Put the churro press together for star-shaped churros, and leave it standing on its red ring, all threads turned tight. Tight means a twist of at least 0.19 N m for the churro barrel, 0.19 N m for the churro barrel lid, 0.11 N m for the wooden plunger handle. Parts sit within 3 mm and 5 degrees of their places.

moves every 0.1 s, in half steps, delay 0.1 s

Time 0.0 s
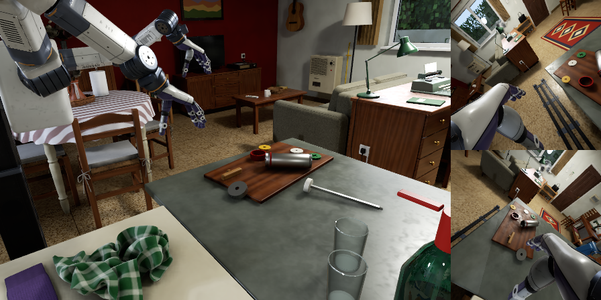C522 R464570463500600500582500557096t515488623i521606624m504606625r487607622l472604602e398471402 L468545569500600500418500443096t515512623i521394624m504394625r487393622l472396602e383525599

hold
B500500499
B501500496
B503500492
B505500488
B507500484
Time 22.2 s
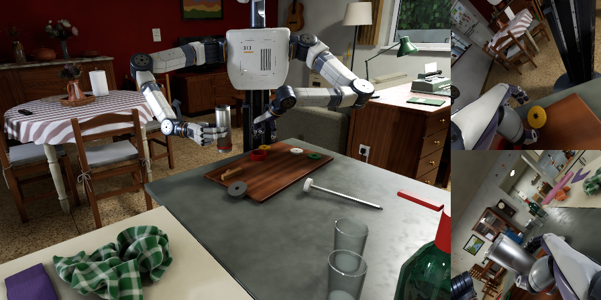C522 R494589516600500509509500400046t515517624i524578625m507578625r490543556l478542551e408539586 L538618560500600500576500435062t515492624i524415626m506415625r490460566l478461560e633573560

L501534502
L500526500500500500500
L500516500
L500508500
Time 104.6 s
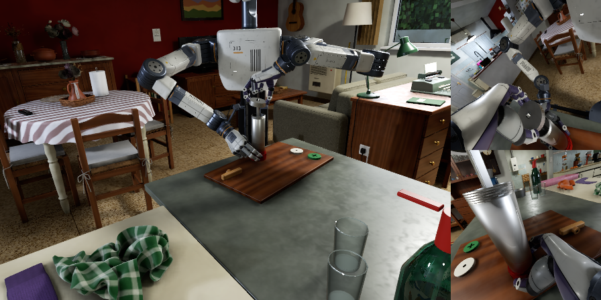C522 R527623535574567505507500400057t515511624i524583625m506582626r490543556l478541551e424543560 L527568536485599507597516483057t515492625i524420625m506420626r490458556l478458551e635538543

L497508503487500477500
L497506500489500483500e483478483
hold
hold
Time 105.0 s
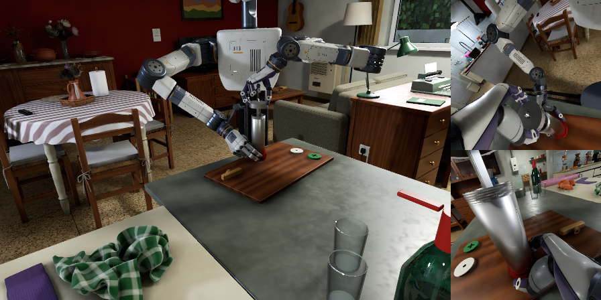C522 R527624535574567505507500400057t515511624i524583625m506582626r490543556l478541551e424544560 L527570536499600498598500483057t515492625i524420625m506420626r490458556l478458551e631534540

hold
L500502500
L502506499501500502500
L503508500503500503500
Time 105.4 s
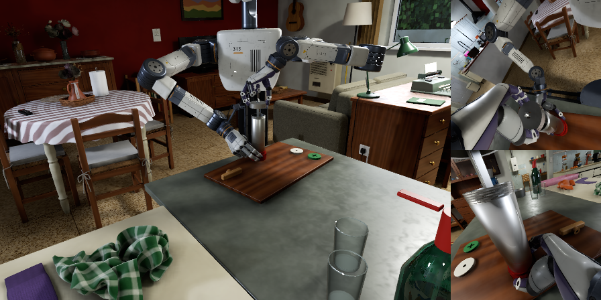C522 R527623535574567505507500400057t515511624i524583625m506582626r490543556l478541551e424543560 L527570536499600498598500483057t515492625i524420625m506420626r490458556l478458551e631534540

L504510499504500505500
L503510497
L503510497503500503500
L502510499502500506500
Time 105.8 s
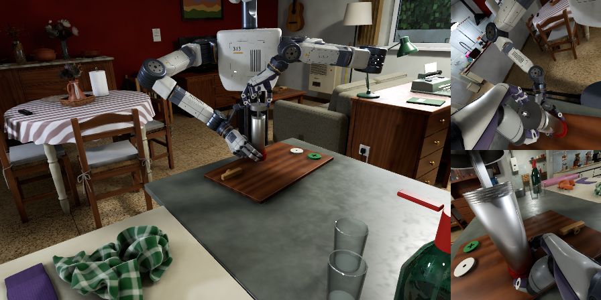C522 R527623535574567505507500400057t515511624i524583625m506582626r490543556l478541551e424543560 L528572535497600500598503483057t515492625i524420625m506420626r490458556l478458551e632536541

L502510499502500506500
L504508499504500505500
L504508499
L503510497503500503500
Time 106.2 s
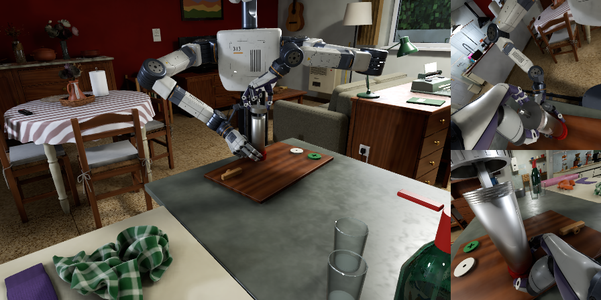C522 R527623535574567505507500400057t515511624i524583625m506582626r490543556l478541551e424543560 L528574535493600502598507483057t515492625i524420625m506420626r490458556l478458551e634538543

L502510499501500504500
L502508499
L502508499501500502500
L502508499
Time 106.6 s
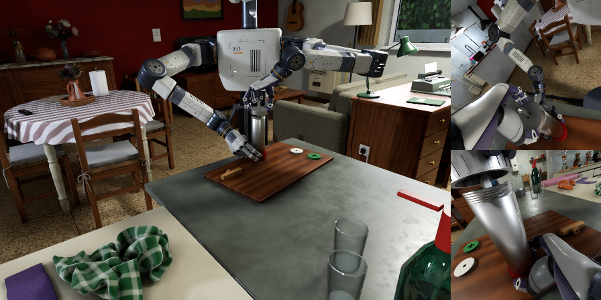C522 R527623535574567505507500400057t515511624i524583625m506582626r490543556l478541551e424543560 L529576535491600503598510483057t515492625i524420625m506420626r490458556l478458551e635540544

L500506500
L498504501
L497504503
L497502503
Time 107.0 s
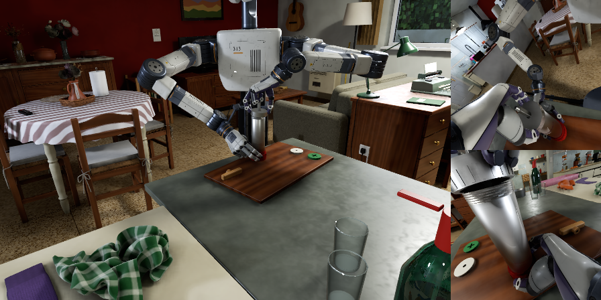C522 R527623535574567505507500400057t515511624i524583625m506582626r490543556l478541551e424543560 L529577535491599504598510483057t515492625i524420625m506420626r490458556l478458551e635540544

L497500503
L495502504497500497500
L495504504495500491500
L494504502493500488500
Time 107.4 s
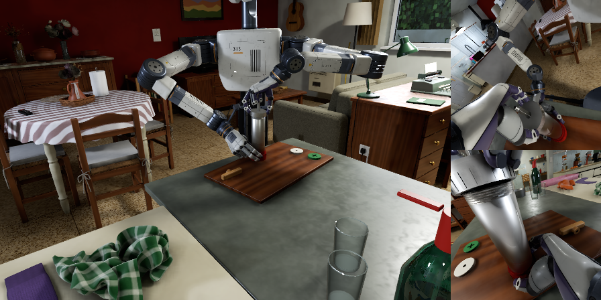C522 R527623535574567505507500400057t515511624i524583625m506582626r490543556l478541551e424543560 L528578536492600503598508483057t515492625i524420625m506420625r490458556l478458551e634540543

L496504501493500488500
L500504500494500492500
L500502500497500497500
L503502500
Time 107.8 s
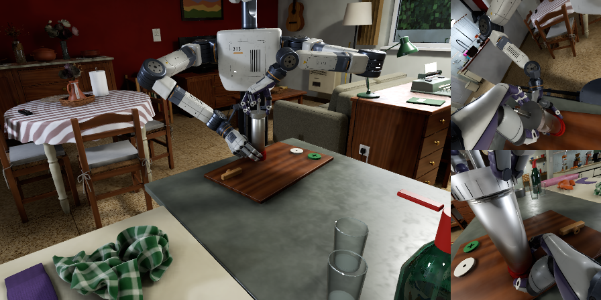C522 R527623535574567505507500400057t515511624i524583625m506582626r490543556l478541551e424544560 L528579535499600498598500483057t515492625i524420625m506420626r490458556l478458551e632539541

L500502500
L500504500
hold
hold
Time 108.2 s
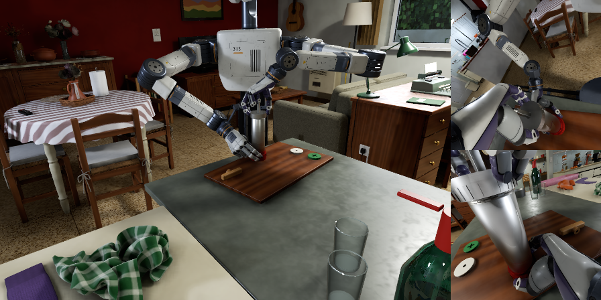C522 R527623535574567505507500400057t515511624i524583625m506582626r490543556l478541551e424543560 L528579535500600498598500483057t515492625i524420625m506420626r490458556l478458551e632539541

L500500500
hold
hold
hold
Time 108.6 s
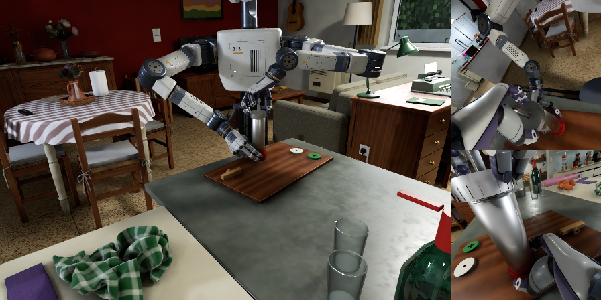C522 R527623535574567505507500400057t515511624i524583625m506582626r490543556l478541551e424544560 L528579535500600498598500483057t515492625i524420625m506420626r490458556l478458551e631539541

Lt501484499i499508499m500508498
L500502500t500496500i500502500m500502500
Lt500502500i500498500m500498500
Lt500503500i500496500m500496500
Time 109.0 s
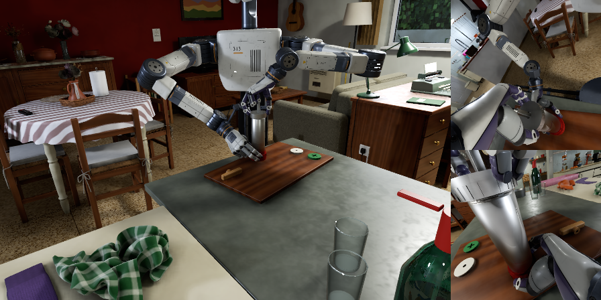C522 R527623535574567505507500400057t515511624i524583625m506582626r490543556l478541551e424543560 L528579535500600499598500483059t515493624i524420625m506420626r490458556l478458551e631539541

Lt500506500i500491500m500491500r500500501l500500501
L500502500t500506500i500491500m500491500r500500503l500502504
Lt500503500i500494500m500494500r500501504l500501503
Lt500498500r500502507l501502505
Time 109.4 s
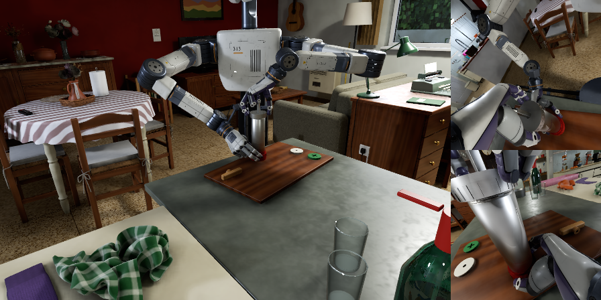C522 R527623535574567505507500400057t515511624i524583625m506582626r490543556l478541551e424543560 L528580535500600499598500483074t515499625i524411625m506410626r490458558l478459553e632539541

Lr500500504l500500503
Lr500500504l500500503
L503500500r500500502l500500502
L506502501502500499500
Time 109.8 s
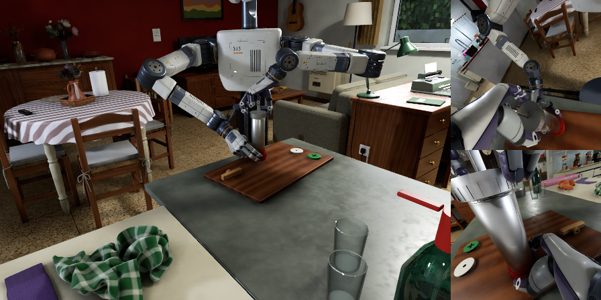C522 R527623535574567505507500400057t515511624i524583625m506582626r490543556l478541551e424543560 L528580535500600499598500483072t515497625i524410625m506410626r490459563l478460557e632539541

L506502501503490497500r500500502
L503502500502458499500r500501501l500500501
L500500500500428500500r500501501
L501498502501416502500
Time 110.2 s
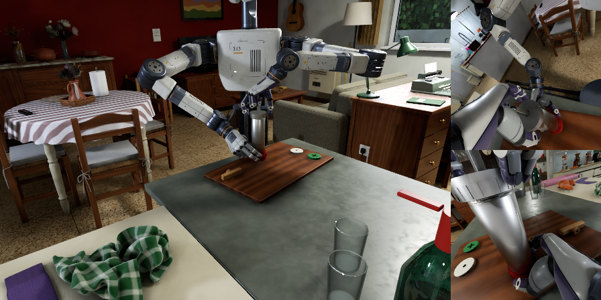C522 R527623535574567505507500400057t515511624i524583625m506582626r490543556l478541551e424543560 L528580536501600500600499502072t515497625i524410625m506410626r490459565l478460558e634538542

L500498500500414500500
L497500500500414500500l501501501
L497500500498424501500
L499500498498454501500
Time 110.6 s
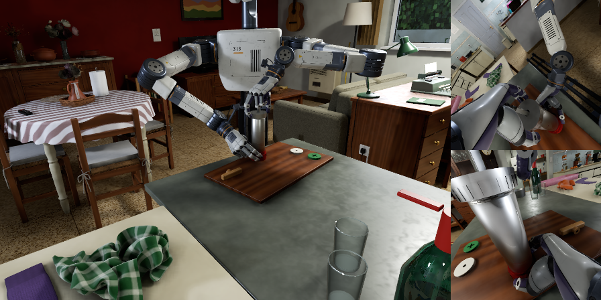C522 R527623535574567505507500400057t515511624i524583625m506582626r490543556l478541551e424543560 L528580536500600501580499560072t515497625i524410625m506410626r490460566l479461559e630540540

L500500500
hold
Lt500496500i500505500m500505500
hold
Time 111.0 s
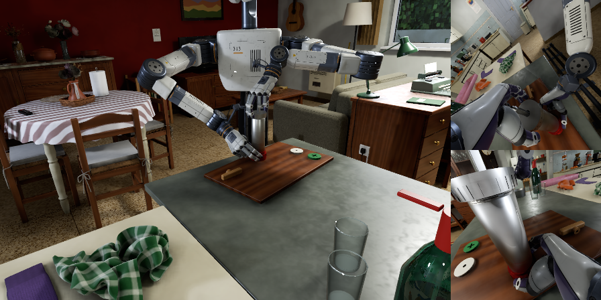C522 R527623535574567505507500400057t515511624i524583625m506582626r490543556l478541551e424543560 L528580536500600500571500570072t515497625i524410625m506410626r490460566l479461560e628540539

Lt500496500m500505500
Lt500496500i500505500m500505500
Lt500496500i500505500m500505500
Lt500496500i499500500m500500499
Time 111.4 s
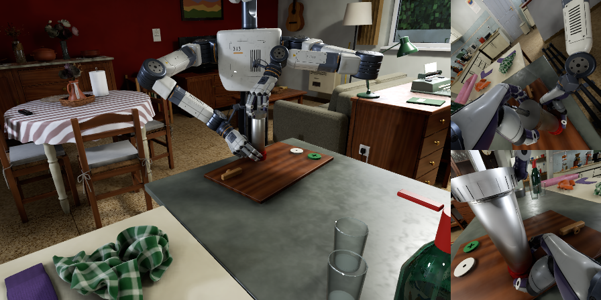C522 R527623535574567505507500400057t515511624i524583625m506582626r490543556l478541551e424543560 L528580536500600500572500570062t515492625i524416625m506416626r490460566l479461560e628540539

Lt500494500i500502500m500503499
Lt501484499i499507500m500508499r500500498l500500498
Lt501475497i499514499m500514498r500500497l501500497
Lt501475496
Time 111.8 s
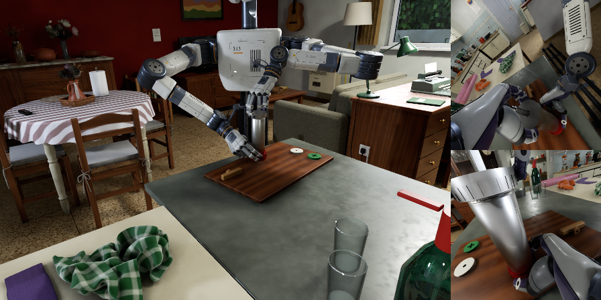C522 R527623535574567505507500400057t515511624i524583625m506582626r490543556l478541551e424544560 L528580536500600500572500570060t515491625i524416626m506416625r490460565l479461559e628540539

L500500500500512500500t501473496i499514499m500515497r500500497l501499497
L501500502502548499500r500500497
L501500502502580499500i499514498l500500498
L500500500501592502500r500500497l500500498
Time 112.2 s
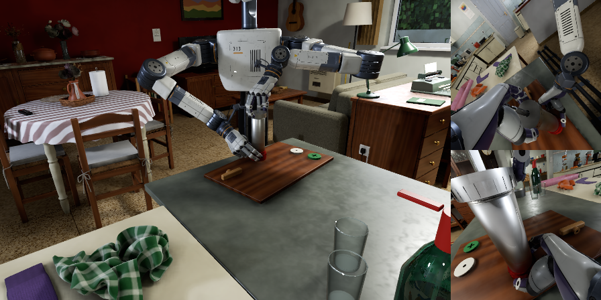C522 R527623535574567505507500400057t515511624i524583625m506582626r490543556l478541551e424544560 L528580536501600500585499552057t515490625i524417626m506417625r490460561l479460555e633539541

L500500500500592503500
L500500497501592502500r500499497l500499498
L499500498500594500500
L500500500500598500500
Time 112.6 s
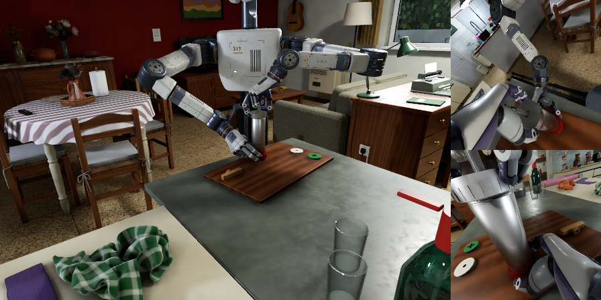C522 R527623535574567505507500400057t515511624i524583625m506582626r490543556l478541551e424544560 L529580536501600500600499497057t515490625i524418625m506417625r491460559l479460553e633538542

L500500500500598500500r499499499l500499499e445508465
L500500500501598502500
L500500500500598500500
L498500501500600500500r500499499l500499499
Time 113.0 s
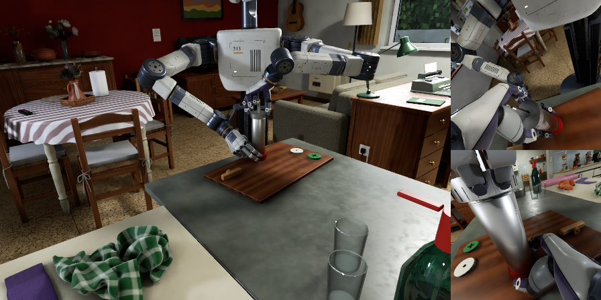C522 R527623535574567505507500400057t515511624i524583625m506582626r490543556l478541551e424543560 L529580536500600500573500432057t515490625i524418625m506417625r490459557l478459552e622540535

L498500501500600500500e414496465
L500500500500600500500
L500500500499594498500r500498499e422472474
L500500500500562497500e450468484
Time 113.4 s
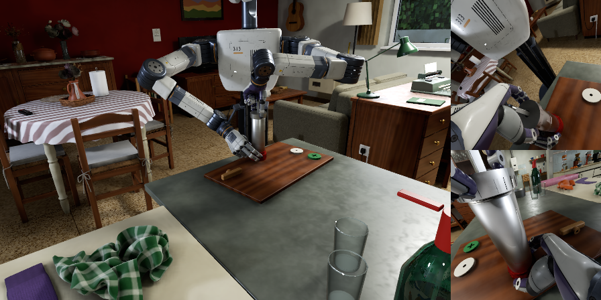C522 R527624535574567505507500400057t515511624i524583625m506582626r490543556l478541551e424544560 L529580536499600500509500400057t515490625i524418625m506418625r490458556l478458551e605541528

L500500500500524497500
hold
L500500500500500500500
L500500500t501478497i499510499m500511498
